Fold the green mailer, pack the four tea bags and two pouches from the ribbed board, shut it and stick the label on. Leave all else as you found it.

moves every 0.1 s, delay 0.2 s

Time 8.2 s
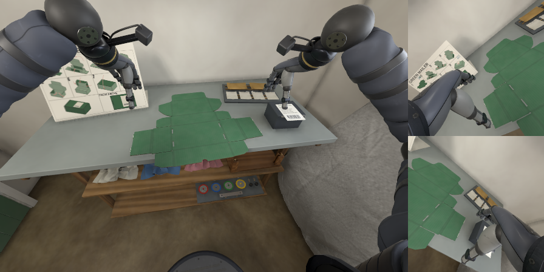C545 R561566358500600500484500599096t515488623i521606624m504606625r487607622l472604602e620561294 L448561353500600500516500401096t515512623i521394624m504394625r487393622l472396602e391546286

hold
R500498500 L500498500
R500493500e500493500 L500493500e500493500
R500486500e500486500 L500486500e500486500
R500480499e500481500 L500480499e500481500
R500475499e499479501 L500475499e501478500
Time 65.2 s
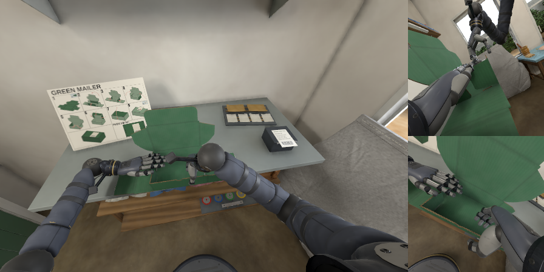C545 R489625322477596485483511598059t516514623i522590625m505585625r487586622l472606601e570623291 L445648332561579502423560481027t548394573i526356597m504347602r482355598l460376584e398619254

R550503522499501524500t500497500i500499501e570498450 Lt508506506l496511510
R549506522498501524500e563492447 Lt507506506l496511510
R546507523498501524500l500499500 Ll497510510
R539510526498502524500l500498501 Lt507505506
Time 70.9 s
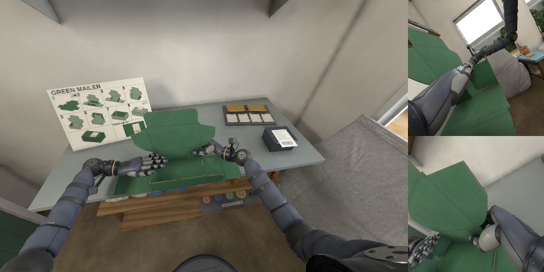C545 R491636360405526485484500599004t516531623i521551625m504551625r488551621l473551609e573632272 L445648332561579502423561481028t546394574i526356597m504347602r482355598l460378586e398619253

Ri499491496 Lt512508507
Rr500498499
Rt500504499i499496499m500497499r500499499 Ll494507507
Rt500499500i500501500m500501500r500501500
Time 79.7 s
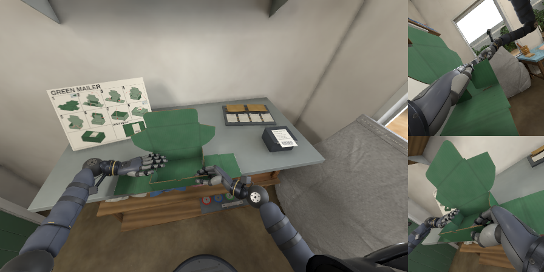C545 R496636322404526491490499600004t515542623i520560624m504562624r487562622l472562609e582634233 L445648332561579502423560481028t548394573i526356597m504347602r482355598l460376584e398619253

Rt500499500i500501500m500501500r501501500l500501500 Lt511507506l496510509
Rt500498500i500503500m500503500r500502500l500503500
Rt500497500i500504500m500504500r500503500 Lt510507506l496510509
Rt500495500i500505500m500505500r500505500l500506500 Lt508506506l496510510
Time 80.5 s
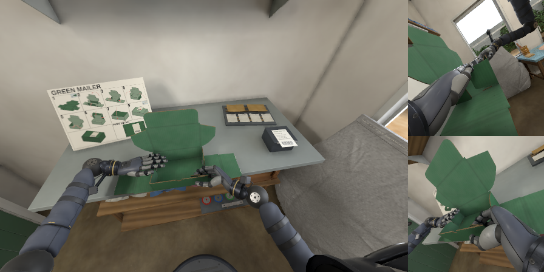C545 R495636322404526490490499599033t514526624i521574625m504574626r487573621l473574610e582635234 L445648332561579502423561481027t547393574i526356597m504347602r482355598l459377585e398619254

Rt500497500r500499500 Ll497510509
Lt508507507
R503502505499499500500 Lt509508507l497509509
R519502510499498500500 Lt512509507
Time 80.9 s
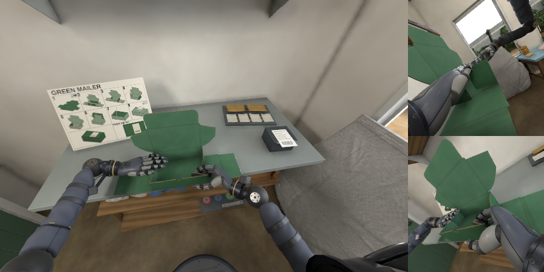C545 R495636322404526490490499599043t515520624i521578625m504578625r487576622l473576610e582634234 L445649332561579502423561482026t545392574i526356597m504347602r482355598l460378586e398619253

R537501515500497500500e528490510 Lt513508506l497509509
R550497518500497500500m500499500e531487509 Lt516509505
R554491517500497500500i500499500m500497500e530485507 Lt514508505l497510510
R550487513i500497500e527485503 Lt515509505
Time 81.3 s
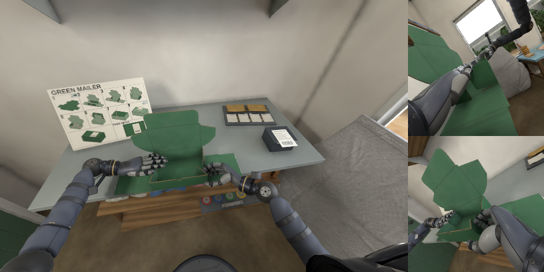C545 R510635326404526487486499599043t515519624i521578625m504578625r487575621l473577610e592631237 L445648332561579502423561481027t545394574i526356597m504347602r482355598l460377585e398619253

R539486509i500496500e521488500 Lt513508506
R521491506e511493500 Ll497511510
Re503498500
Lt509506506
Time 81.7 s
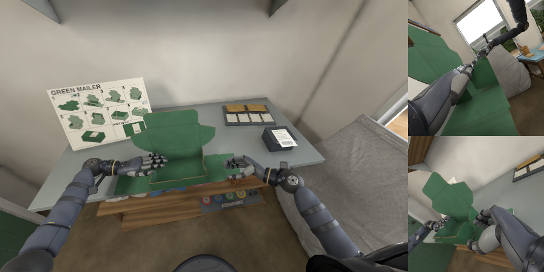C545 R527629329404526485485499599040t515519624i521575625m504575625r487575621l473577610e601625238 L445648332561579502423561481028t548395574i526356597m504347602r482355598l461377586e398619254

Lt510507506l496508507
Lt508506506
Lt507506506l497507507
Lt506505506
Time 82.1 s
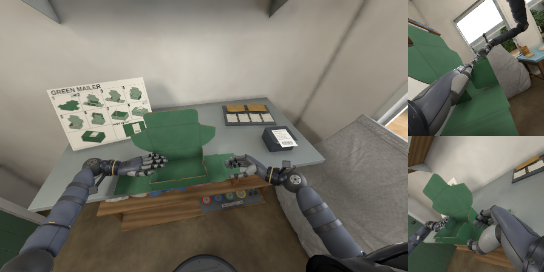C545 R527629329404526485485499599040t515519624i521574625m504575625r487575621l473577610e601625238 L445648332561579502423561481028t547394574i526356597m504347602r482355598l461378586e398619254

Lt507506506
hold
Rt500498500i501503500 Lt507505506
Rt500490501i501512502m500506501r500492497l500498499 Ll496509509
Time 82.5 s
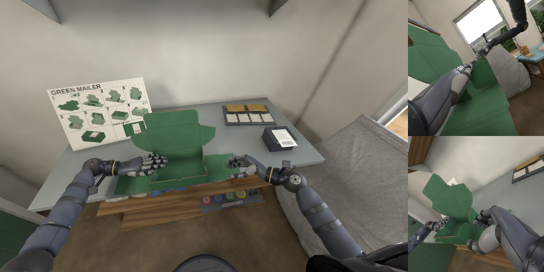C545 R527629329404526485485499599040t515519624i521574625m504575625r487575621l473577610e601625238 L445648332561579502423560481027t544394574i526356597m504347602r482355598l461377585e398619253

Rt500479501i502521502m501517502r501477484l503481494 Lt509506506
Rt500476500i502522500m502526501r502466460l506465477 Lt509506506
Rt500479497i502518497m502524499r502476454l506468460 Lt510506506
Ri501510497r501491465l502484462
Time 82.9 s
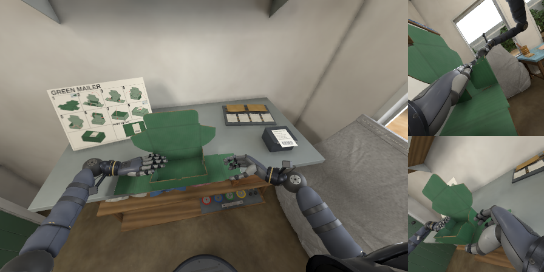C545 R527629329404526485485499599078t515500626i523596627m505591627r489549602l477555601e601625238 L445649332561579502423560481027t543393574i526356597m504347602r482355598l461376584e398619253

Rl500497476 Ll496510510
Rl500500490 Lt508506506
Rr500500498l501500496 Lt510507506l495510510
Lt511507505
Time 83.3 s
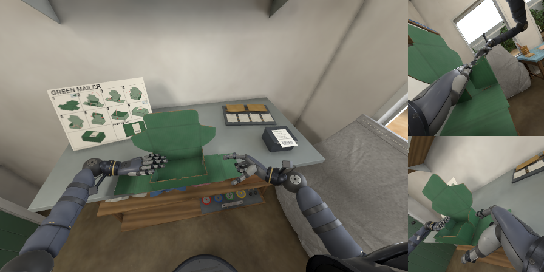C545 R527629329404526485485499599096t515488623i523603625m506606625r490540567l478538562e601625238 L445649332561579502423560481026t544393575i526356597m504347602r482355598l461376584e398619253

Rl501501499 Ll495511510
Lt513507505
Rl500500499 Lt515508505
hold
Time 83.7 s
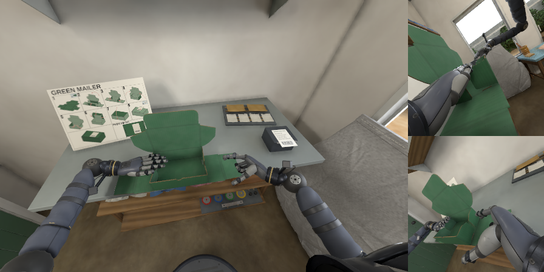C545 R527629329404526485485499599096t515488623i523604625m506606625r490540566l479539560e601625238 L445648332561579502423560481027t544393574i526356597m504347602r482355598l460378586e398619253

Lt515509505
Ll496509508
Lt513508506
hold
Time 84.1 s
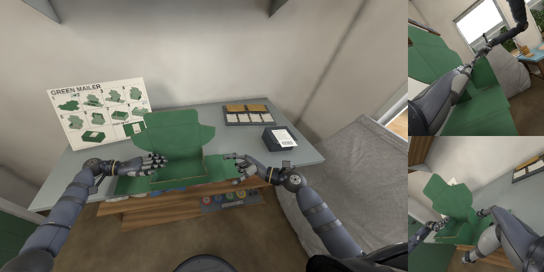C545 R527629329404526485485499599096t515488623i523604625m506606625r490540566l479539560e601625238 L445648332561579502423560481028t547394573i526356597m504347602r482355598l460378586e398619254

Ll497508508
Lt509507507
hold
hold
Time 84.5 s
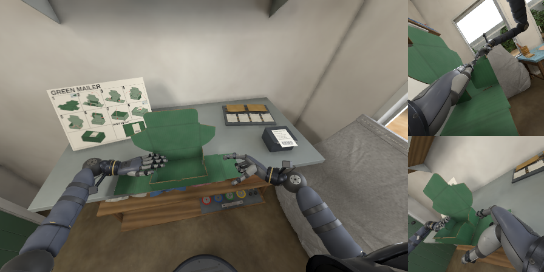C545 R527629329404526485485499599096t515488623i523604625m506606625r490540566l479539560e601625237 L445648332561579502423560481027t548394574i526356597m504347602r482355598l460377585e398619254

hold
hold
Lt510508507
Ll498509509
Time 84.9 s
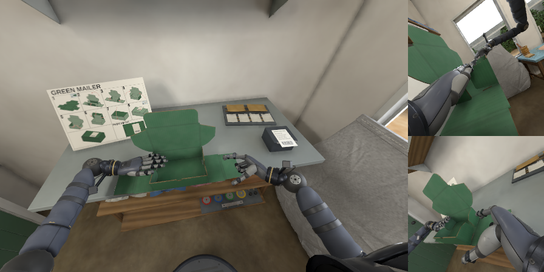C545 R527629329404526485485499599096t515488623i523604625m506606625r490540566l479539560e601625237 L445648332561579502423560481027t547394574i526356597m504347602r482355598l460377585e398619254

hold
hold
hold
hold
hold
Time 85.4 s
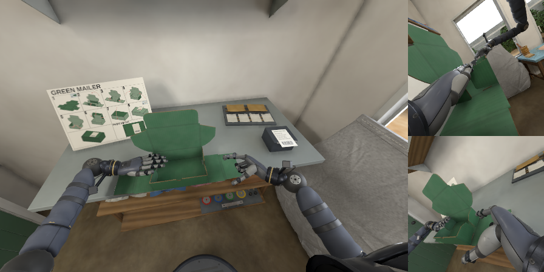C545 R527629329404526485485499599096t515488623i523604625m506606625r490540566l479539560e601625237 L445648332561579502423560481027t547394574i526356597m504347602r482355598l460377585e398619253

Ll497510509
hold
hold
Ll496509509
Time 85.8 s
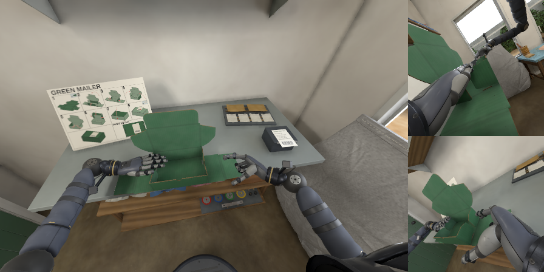C545 R527629329404526485485499599096t515488623i523604625m506606625r490540566l479539560e601625237 L445648332561579502423560481027t546394574i526356597m504347602r482355598l461379586e398619254

Ll496509509
Ll496509509
Ll497509509
hold
